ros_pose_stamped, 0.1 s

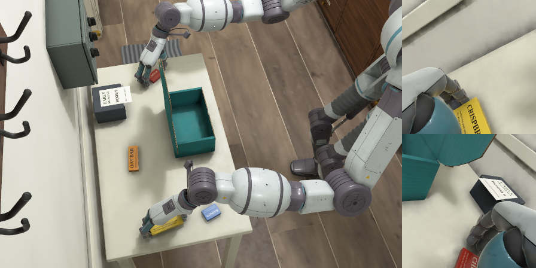R 818 -156 21, 1 1 -100, 69 72 1, 78, tips 22 9 153, 30 107 155, 6 107 154. L 784 468 19, 2 0 -100, -94 -35 -2, 108, tips 21 7 153, 30 -121 154, 6 -124 154. Base. Camera 713 953 1331, -4 -53 -85, -100 6 1
right_pose: {position: {x: 0.8176, y: -0.1564, z: 0.0213}, orientation: {x: 0.371, y: 0.928, z: 0.005, w: 0.002}}
right_gripper: {position: 0.0776}
right_thumb: {thumb_x: 0.0219, thumb_y: 0.0089, thumb_z: 0.1533}
right_index: {index_x: 0.0298, index_y: 0.1069, index_z: 0.1548}
right_middle: {middle_x: 0.0058, middle_y: 0.1069, middle_z: 0.1544}
left_pose: {position: {x: 0.7836, y: 0.4683, z: 0.0186}, orientation: {x: -0.823, y: 0.568, z: -0.006, w: 0.007}}
left_gripper: {position: 0.1084}
left_thumb: {thumb_x: 0.0213, thumb_y: 0.0066, thumb_z: 0.1530}
left_index: {index_x: 0.0298, index_y: -0.1209, index_z: 0.1544}
left_middle: {middle_x: 0.0058, middle_y: -0.1237, middle_z: 0.1541}
base: {forward: 0.0000, left: 0.0000, turn_left: 0.000}

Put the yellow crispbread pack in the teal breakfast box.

right_pose: {position: {x: 0.8179, y: -0.1564, z: 0.0210}, orientation: {x: 0.371, y: 0.928, z: 0.005, w: 0.002}}
right_gripper: {position: 0.0779}
right_thumb: {thumb_x: 0.0207, thumb_y: 0.0090, thumb_z: 0.1532}
right_index: {index_x: 0.0298, index_y: 0.1068, index_z: 0.1548}
right_middle: {middle_x: 0.0058, middle_y: 0.1068, middle_z: 0.1545}
left_pose: {position: {x: 0.7826, y: 0.4694, z: 0.0246}, orientation: {x: -0.820, y: 0.572, z: -0.002, w: 0.004}}
left_gripper: {position: 0.1066}
left_thumb: {thumb_x: 0.0213, thumb_y: 0.0070, thumb_z: 0.1540}
left_index: {index_x: 0.0298, index_y: -0.1220, index_z: 0.1546}
left_middle: {middle_x: 0.0058, middle_y: -0.1182, middle_z: 0.1541}
base: {forward: 0.0000, left: -0.0001, turn_left: 0.000}
